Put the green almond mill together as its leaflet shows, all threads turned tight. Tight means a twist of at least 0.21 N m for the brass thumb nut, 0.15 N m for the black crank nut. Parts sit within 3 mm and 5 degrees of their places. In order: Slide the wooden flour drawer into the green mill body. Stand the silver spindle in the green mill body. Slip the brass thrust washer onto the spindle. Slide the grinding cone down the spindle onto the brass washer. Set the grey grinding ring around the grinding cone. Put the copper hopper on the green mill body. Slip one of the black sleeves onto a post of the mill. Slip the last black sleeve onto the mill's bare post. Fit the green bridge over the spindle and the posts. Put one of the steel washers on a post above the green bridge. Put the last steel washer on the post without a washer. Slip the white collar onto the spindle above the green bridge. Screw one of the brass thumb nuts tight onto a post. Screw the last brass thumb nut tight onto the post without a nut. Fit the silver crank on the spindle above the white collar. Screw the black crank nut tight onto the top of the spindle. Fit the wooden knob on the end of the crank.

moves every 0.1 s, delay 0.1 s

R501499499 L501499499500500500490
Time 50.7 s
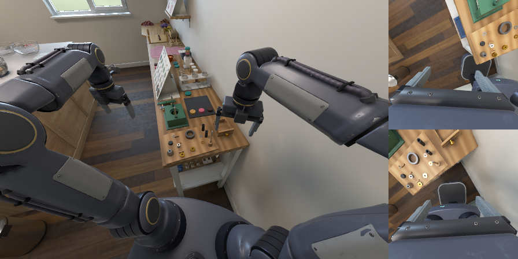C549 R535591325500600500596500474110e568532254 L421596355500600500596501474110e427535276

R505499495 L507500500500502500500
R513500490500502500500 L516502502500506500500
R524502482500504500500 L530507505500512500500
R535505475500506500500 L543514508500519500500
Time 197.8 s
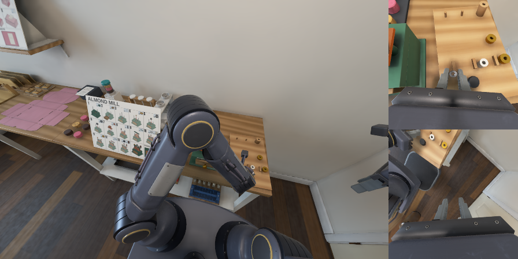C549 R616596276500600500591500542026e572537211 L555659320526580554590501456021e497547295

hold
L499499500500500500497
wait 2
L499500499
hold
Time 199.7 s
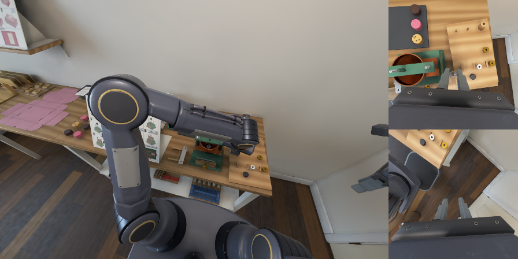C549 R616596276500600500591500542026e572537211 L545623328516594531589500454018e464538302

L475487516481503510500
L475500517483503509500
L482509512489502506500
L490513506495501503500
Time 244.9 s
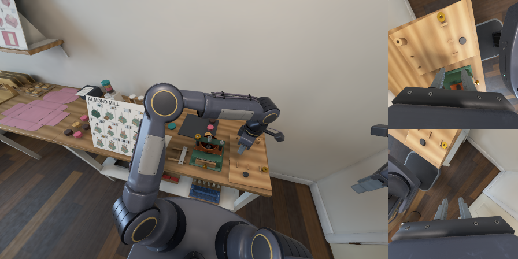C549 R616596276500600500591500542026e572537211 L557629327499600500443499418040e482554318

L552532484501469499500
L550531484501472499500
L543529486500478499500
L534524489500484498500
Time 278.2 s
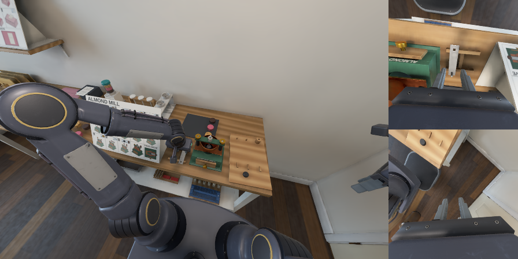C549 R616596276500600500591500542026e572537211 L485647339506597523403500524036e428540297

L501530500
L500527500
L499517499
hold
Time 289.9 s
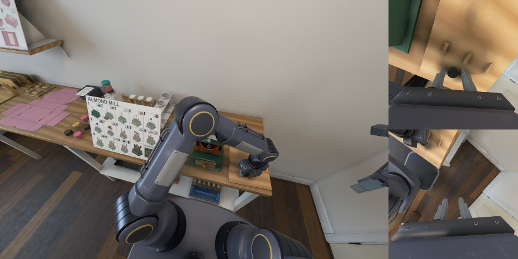C549 R616596276500600500591500542026e572537211 L564659310500600500599500512039e499556308

hold
hold
hold
hold
R490499506501498501514 L498490499
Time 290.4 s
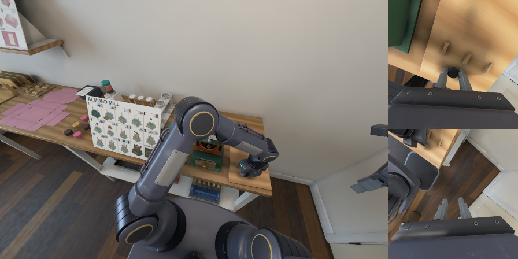C549 R616596276500600500591500542026e572537211 L564659310500600500599500512026e499556308

R481500514503495501500 L496479500500498500500
R469503523505492502500 L492467503500495500500
R460507529507489504500 L486461506500492500500
R453509535509485506500 L478458508500486500500
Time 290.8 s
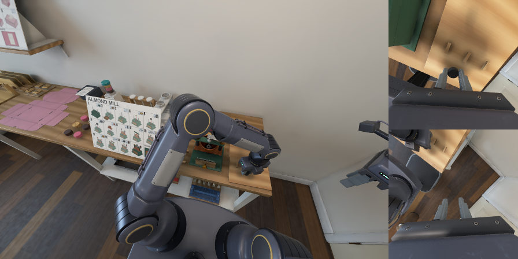C549 R611597280499600503589500546026e572537211 L563654310500600500599500514026e496553306

R450509537510483508500 L471460510500479500500
R451509537510482509500 L466462510500472500500
R449510538510481510500 L461459509500467500500
R449509537510480510500 L460459509500464500500e460481484
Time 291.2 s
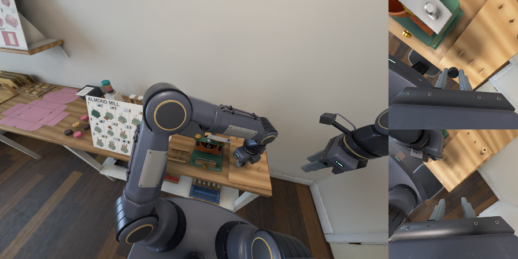C549 R592601295488598514577500564040e576537214 L554637315501600500593499537026e482543302

R449509536509480511500 L461461510500463501500
R449509536508480512500 L462464513500463501500
R450508535507482512500 L464469516500464500500
R451508534507483511500 L464476523500465500500
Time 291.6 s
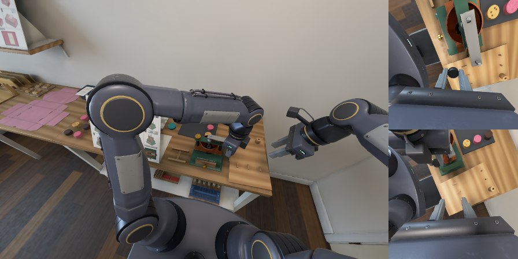C549 R569605313466592520552501585040e579535226 L536619320501600500556500583026e466536295

R452508533506484510500 L465481529500466500500
R459508529504487509500 L471489533500473501500
R467507523503491507500 L478496531500480501500
R478506515502495504500 L486503523500488500500
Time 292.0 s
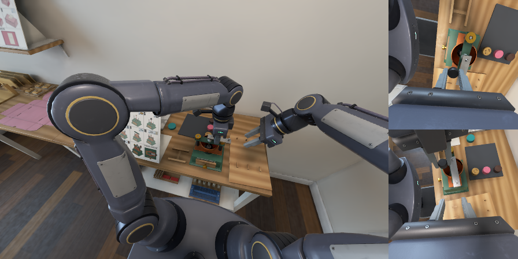C549 R551609327449585517532500595040e581534243 L522611332501600500513500599026e458534292

R485505510501497502500 L491505515500493500500
R492502504 L496504506
R498500501500499501500
R500499499 L500500499501500500500
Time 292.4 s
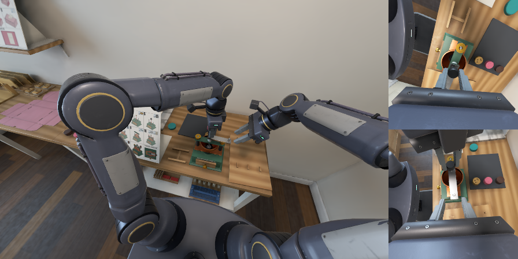C550 R544611332445582515527500596040e580535250 L518613339500600499501501600026e458535294

R500500499
hold
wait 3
R500500498
hold
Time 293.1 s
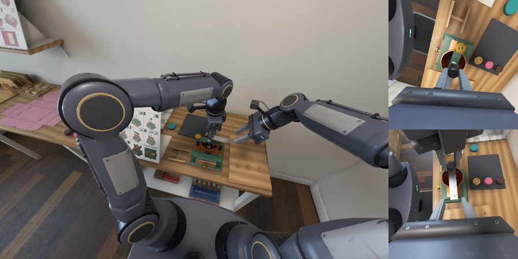C549 R544611332444582515526500597040e580535251 L519613340500600500500500600026e458535294

R500499499
hold
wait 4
R496507501501500502500
R492515502501499505500
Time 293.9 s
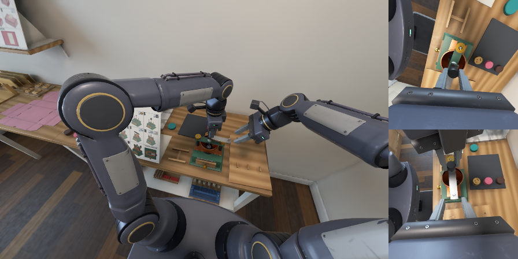C549 R544611332444582515526500597040e580535250 L519613340500600500501500600026e458535294

R490519503501499505500
R490517503501499504500
R489515502
R489513502500500501500
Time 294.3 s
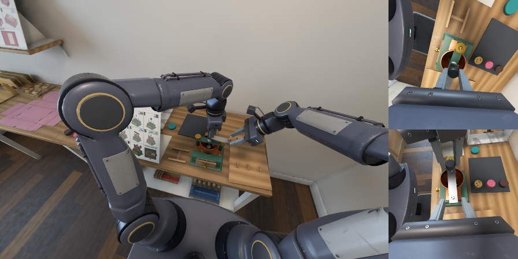C549 R541618334439578515525501597040e581536255 L519613340500600500501500600026e458535294

R492508501
hold
hold
R500499499501500500497
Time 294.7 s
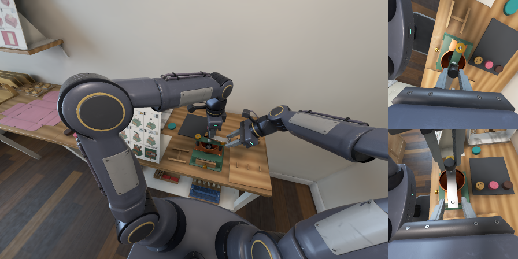C550 R538622335438577515525501597040e581537258 L519613339500600500501500600026e458535294

hold
hold
hold
R500499499500500500497
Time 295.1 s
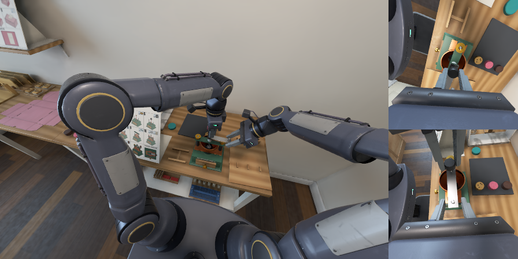C549 R538622335438577516525500597038e581537258 L519613339500600500501500600026e458535294

hold
R500500499500500500497
R499500499
R499500499500500500497
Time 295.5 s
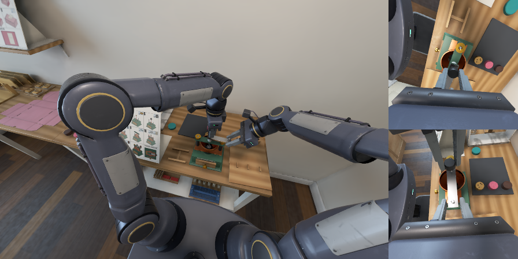C549 R538622335438577515525500597031e581537258 L519613339500600500501500600026e458535294

R499499499
R499499499500500500497
hold
R500499499500500500497
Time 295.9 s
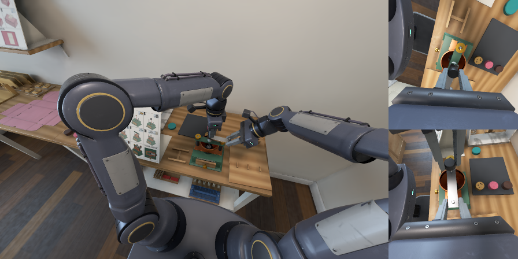C549 R538622335438577515525500597025e581537258 L519613339500600500501500600026e458535294

hold
R500499499500500500497
hold
R499499499500501499500
R499497498500502495500
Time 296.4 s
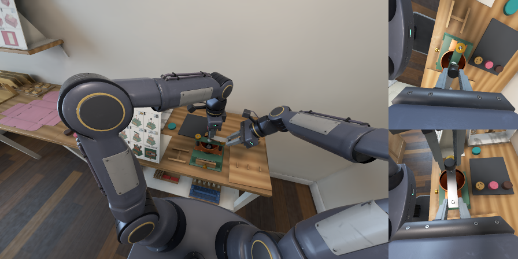C549 R538622334438577515525501597024e581537258 L519613339500600500501500600026e458535294

R499494497499502492500
R499495498499501494500
hold
hold
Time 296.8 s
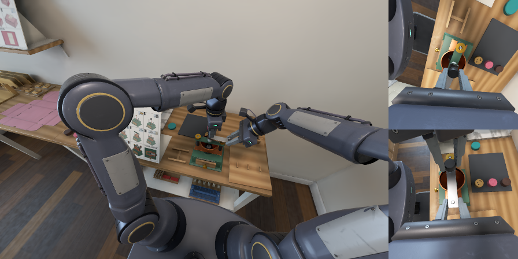C549 R538621334445582516527500596024e580536256 L519613339500600500501500600026e458535294

hold
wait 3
L499504499
L499508499500500499500
L499509499
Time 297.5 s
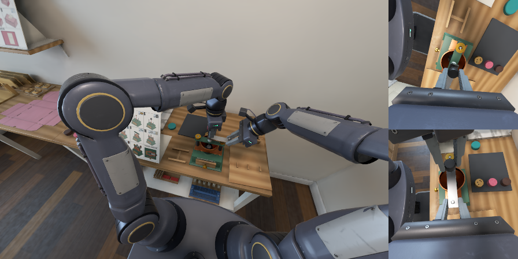C549 R538621334445582515527500596024e580536256 L519614339500600500501500600026e458535294

L499507499
L499504499
hold
hold
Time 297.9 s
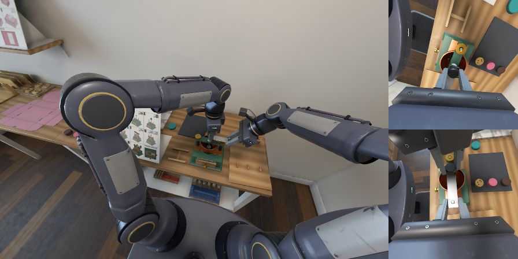C549 R538621334445582515527500596024e580536256 L518617339501600500501500600026e458535295

L500501499500514501500
L500502499500529501500
L500502500500543501500
L499502500500552500500
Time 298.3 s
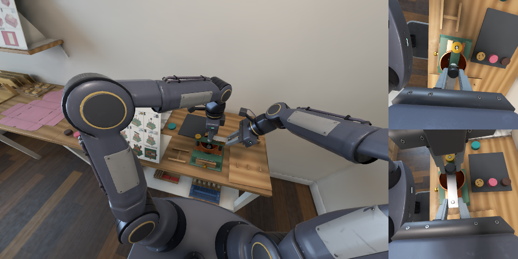C549 R538621334445582515527500596024e580536256 L519617340500600500527500596026e458535296

L499502499500557500500
L499502499500557500500
L499502499500558500500
L499502499500557500500
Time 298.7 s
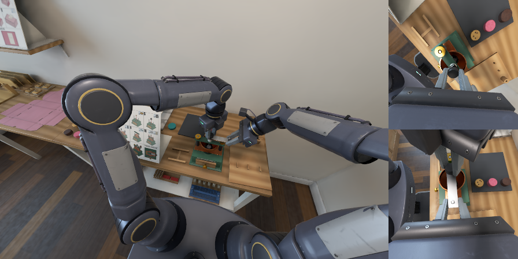C549 R538621334445582515527500596024e580536256 L519617340500600500587500548026e456536299

L499502499500558500500
L499503499499557500500
L499503499499558500500
L499503499500558500500e493507512
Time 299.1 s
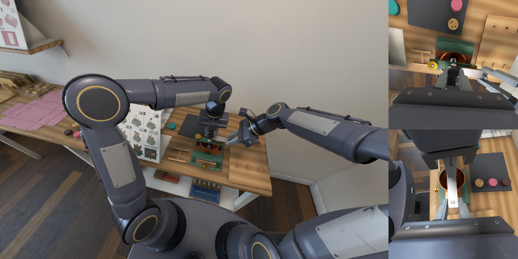C549 R538621334445582516527500596024e580536256 L519617340500600500595500470026e453538302

L499503498500558500500
L499503499499557500500
L499503499499558501500
L499503498500559500500
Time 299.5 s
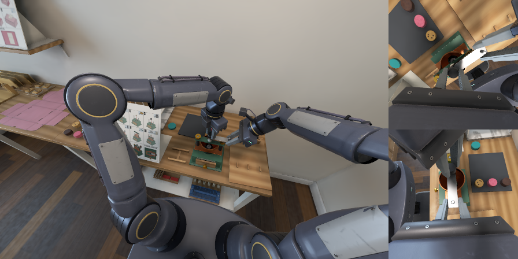C549 R538621334445582516527500596024e580536256 L519616340500600500543500410026e451540306

L499503498500558500500
L499503499499558500500
L499503499499558501500
L498503499499557500500
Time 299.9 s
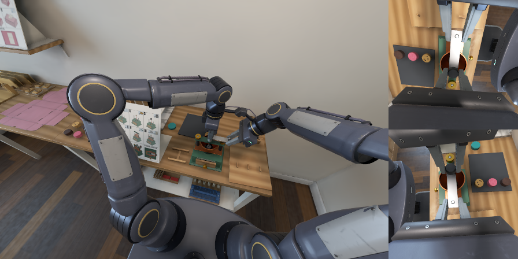C549 R538621334445582516527500596024e580536256 L519616340500600501472501404026e449542309

L498503498499557500500
L498503499500558500500e493510515
L499503499500557500500
L498503499499557501500
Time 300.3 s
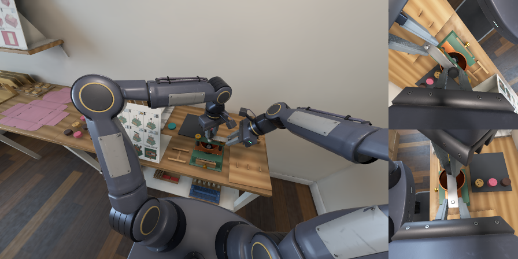C549 R538621334445582516527500596024e580536256 L519617340500600501407501464026e446545314

L498503499499557501500
L498503499500555500500
L498503499500548500500
L499503499500538500510
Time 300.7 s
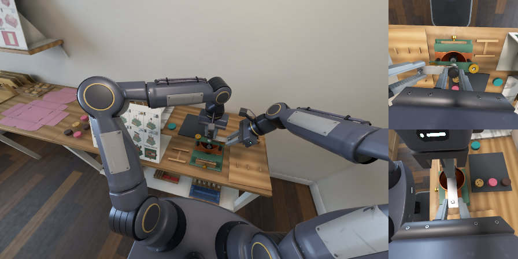C549 R538621334445582516527500596024e580536256 L519617340500600501405500533026e444549319

L499503499500522501509
L499503499500509501500
L499502499
L499499499500498500500
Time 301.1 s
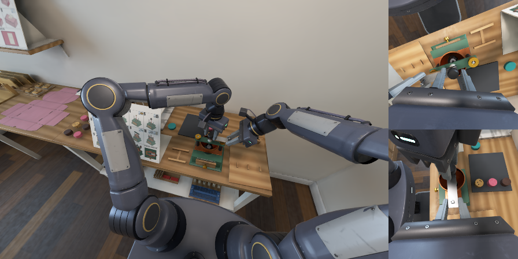C550 R538621334445582515527500596024e580536256 L519617339500600501423499564036e443551321

L499499499500486500500
L500499499500471500500
L500499499500456500500
L500499499501447500500
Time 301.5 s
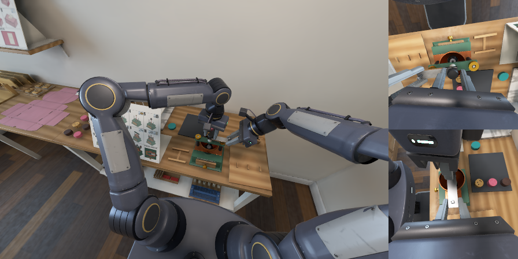C550 R538621334445582516527500596024e580536256 L519617339500600500408500540035e444550320

L500499499501442500500e505492490
L500499499501440500500
L500499499500440500500
L500499499500439501500
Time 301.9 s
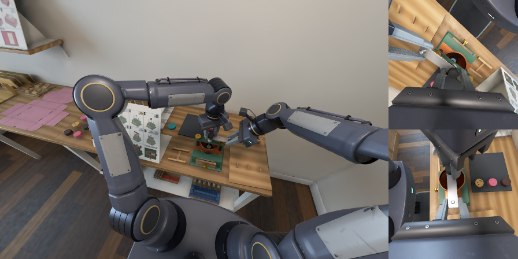C550 R538621334445582515527500596024e580536256 L519617339500600500405500470035e446546315

L500499499500440501500
L500500499501441500500
L499499499501440500500
L499499499501440500500
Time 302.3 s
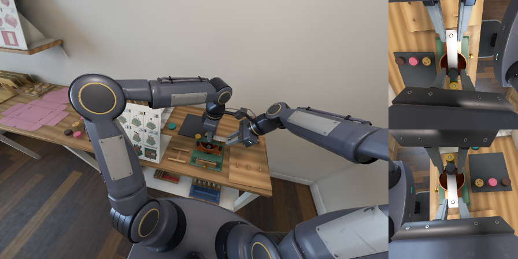C550 R538621334445582515527500596024e580536256 L519617339500600500472500404035e448543310

L500499500500441500500
L499500500500441500500
L499500499500441500500
L499499499500440501500
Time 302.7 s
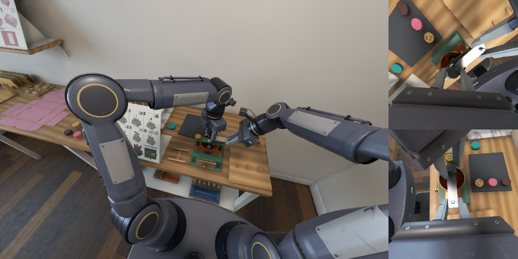C550 R538621334445582515527500596024e580536256 L519617340500600500554500416035e451540306

L500499499500440501500
L500499499501440500500e505497495
L499499499501440500500
L499499499500440500500
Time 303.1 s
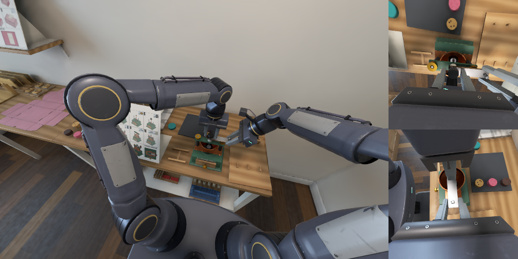C549 R538621334445582516527500596024e580536256 L519617340500600500599500487035e453538302

L499500499500441500500
L499500499501442500500
L499499499501441500500
L500499499500441500500
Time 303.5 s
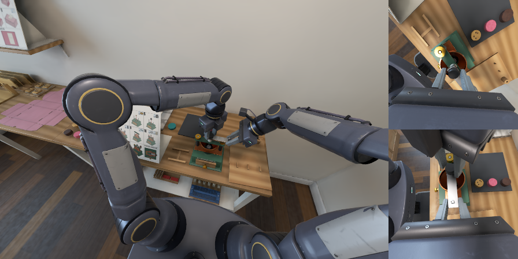C549 R538621334445582516527500596024e580536256 L519617340500600500582500557035e456536299

L500499499500449500500
L500500499500460500465
L499500499501478500500
L499499499500493500500
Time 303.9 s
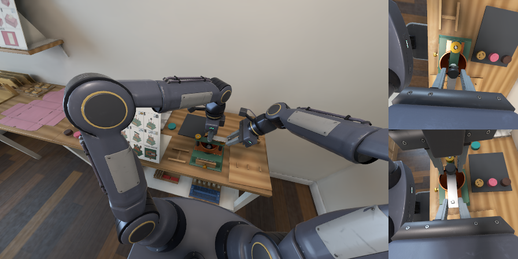C549 R538621334445582516527500596024e580536256 L519617340500600500519500598035e458535296

L499499499500499500500
hold
hold
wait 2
L499499499500514500500
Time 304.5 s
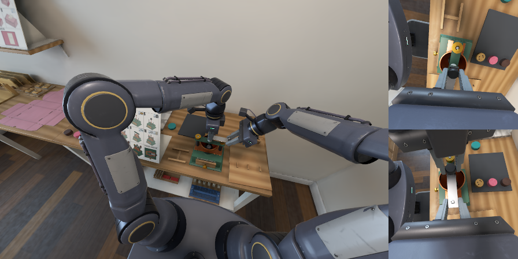C549 R538621334445582515527500596024e580536256 L519617340500600500517500599027e458535296

L499499499500530500500
L499499499500545500500
L500499499500555500500
L500500499500559500500
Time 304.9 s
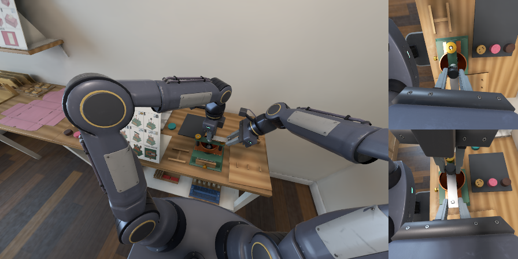C549 R538621334445582515527500596024e580536256 L519617340500600500543500590027e457536297

L500500499499559500500
L499500499499559500500
L499500499499559500500
L499500499499559500500
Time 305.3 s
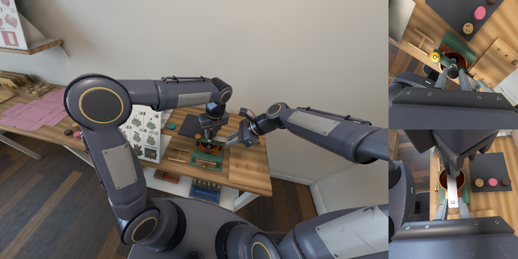C549 R538621334445582515527500596024e580536256 L519617340500600500596500527027e455537300

L499500499499559500500e492507512
L499500499499560500500
L499500499499559500500
L499500498499559500500
